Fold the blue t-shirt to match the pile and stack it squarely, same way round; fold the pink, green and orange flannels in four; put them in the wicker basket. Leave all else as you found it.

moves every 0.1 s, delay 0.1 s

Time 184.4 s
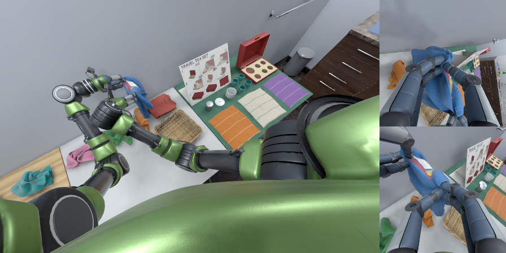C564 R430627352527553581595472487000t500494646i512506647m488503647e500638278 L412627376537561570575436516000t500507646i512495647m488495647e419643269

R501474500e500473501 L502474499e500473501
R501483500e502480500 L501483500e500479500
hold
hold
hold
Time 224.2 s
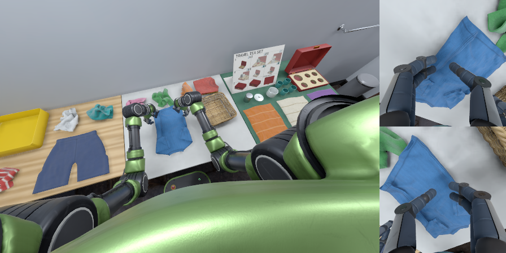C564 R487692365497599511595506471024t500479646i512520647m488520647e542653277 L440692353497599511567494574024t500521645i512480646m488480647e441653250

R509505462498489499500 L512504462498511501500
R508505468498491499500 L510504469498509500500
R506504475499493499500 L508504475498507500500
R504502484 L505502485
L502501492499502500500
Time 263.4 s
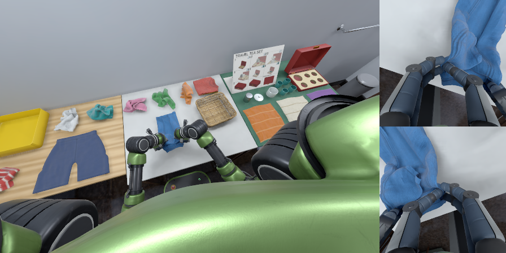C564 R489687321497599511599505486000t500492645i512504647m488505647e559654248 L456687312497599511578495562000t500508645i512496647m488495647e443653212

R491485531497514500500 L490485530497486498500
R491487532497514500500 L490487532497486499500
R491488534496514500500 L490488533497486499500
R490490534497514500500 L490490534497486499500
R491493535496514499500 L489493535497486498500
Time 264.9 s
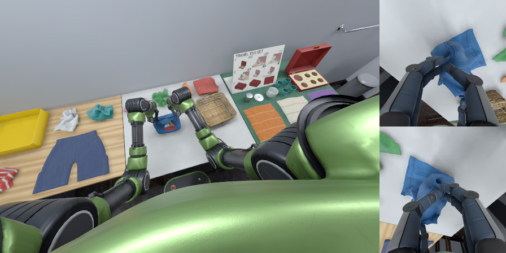C564 R478686362503600491576492436000t500492645i512504647m488505647e533650286 L444686353503600491533508594000t500508645i512496646m488495647e442651259

R493527524495507498500 L493527523494493500500
R494529521494507497500 L494529521494493500500
R494530518494506497500 L494530518494493499500
R495529515494506497500 L495530515494495499500
R496528513495505498500 L495528513494496499500
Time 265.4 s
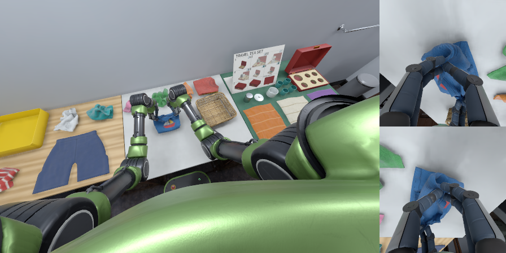C564 R475699371506598481569482430000t500493645i512504647m488505647e528645296 L441698362505598481524517596000t500508645i512496646m488495647e441646270

R497524510496504498500 L497524510495497499500
R498519506497502499500 L498519507496497500500
R499511503498501499500 L499512503
hold
hold
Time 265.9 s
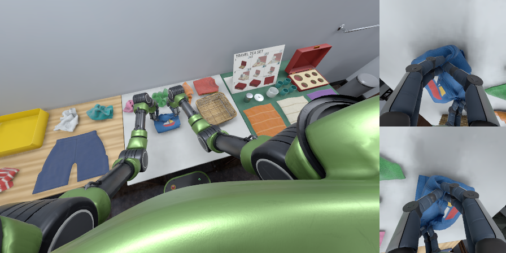C564 R474707375507597475565477428000t500493645i512504647m488505647e525641301 L440707365506597475520524595000t500508645i512496646m488495647e440643276

hold
hold
hold
R501494497501499501500 L501494497502501500500
R502488494503498502500 L502487494503502500500
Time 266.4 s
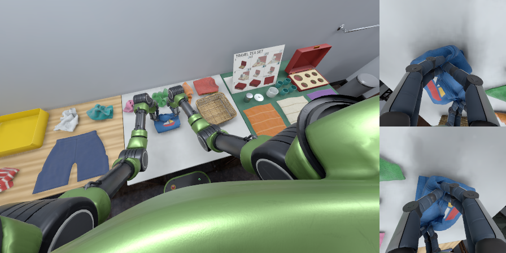C564 R474707375507597475565477428000t500493645i512504647m488505647e525641301 L440707366506597475520523595000t500508645i512496646m488495647e440643276

R503480490505497502500 L503479490505503500500
R505474486506496503500 L505473486506504501500
R506470482507495503500 L506470481508506501500
R507470478507493503500 L507470478508507501500
R508470474507491503500 L507470475508509501500
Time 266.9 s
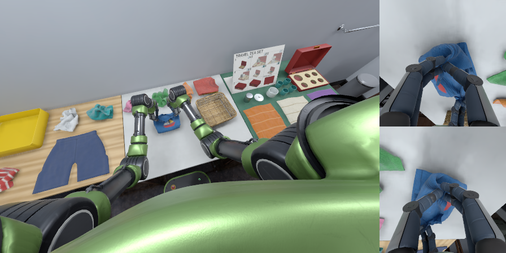C564 R475697370504599484571486431000t500493645i512504647m488505647e530647292 L442697360504599485526514596000t500508645i512496646m488495647e441648266

R508471472506489503500 L508471472507510501500
R509474470506489503500 L509474470507511501500
R510478467506488503500 L510478467506512501500
R511484465506488502500 L510484466506513501500
R511489464506487502500 L511489464506513501500
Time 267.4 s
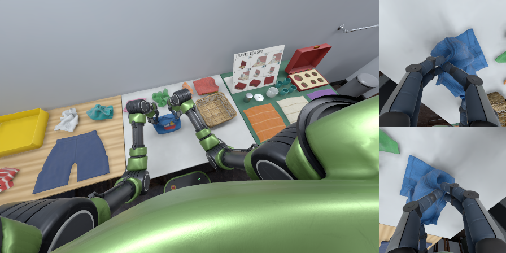C564 R479687357502600495582496442000t500493645i512504647m488505647e537652279 L445687348501600495541505591000t500508645i512496646m488495647e442653252

R511494463506487502500m500478488 L511494463506513501500
R511496462506487502500 L512496461506513501500
R511497461506487502500 L512497461506513501500
R511498461505487501500 L511498461506513502500
R511502462505487501500 L511501462505513502500
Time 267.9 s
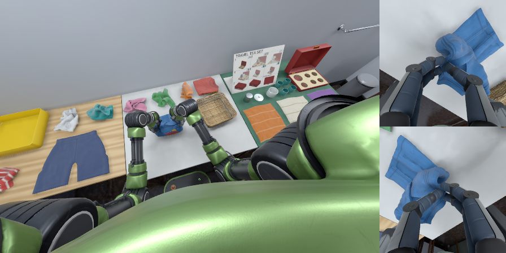C564 R483685342499600504591502459000t500493645i512504647m488505647e546655265 L450685333499600504558497582000t500508645i512496646m488495647e443655234

R511506463504488501500 L510506463504512502500
R511510465503489500500 L510510466503512502500
R510512469503490500500 L509512469502511501500
R508512474503491500500 L508512474502509501500
R506511480502493500500 L506511480501507501500
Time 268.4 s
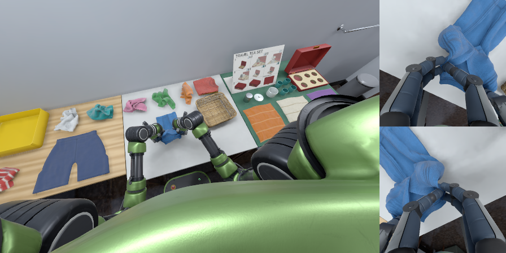C564 R487689329498600509596505474000t500493645i512504647m488505647e556655252 L454689320497600509570495571000t500508645i512496646m488495647e443654218

R504507487501495500500 L504507487
hold
hold
hold
hold
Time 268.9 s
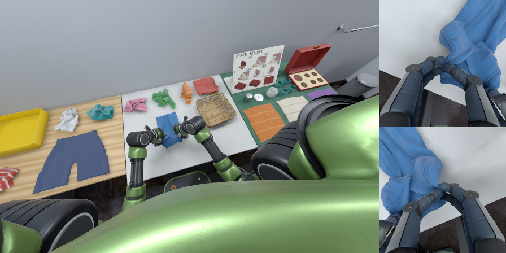C564 R488691326497599510598505479000t500493645i512504647m488505647e558654249 L454691317497599510573496568000t500508645i512496646m488495647e443654215

hold
hold
R501501495500499500500 L502501495501502500500
R503503490500496500500 L503503490501504500500
R505506483501493499500 L506506484501507501500
R506508478501491499500 L507508479501509501500
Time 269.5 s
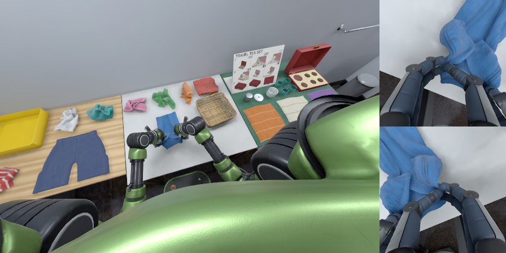C564 R489692323497599510598504482000t500493645i512504647m488505647e559654247 L455692314497599510575495566000t500508645i512496646m488495647e443653212

R506511475502489499500 L508511477501511501500
R506514474501488499500 L508514475500512501500
R506516475501488499500 L508516476500512501500
R507518476499489499500 L508518477499512501500
R506520478498490499500 L507520478498511501500
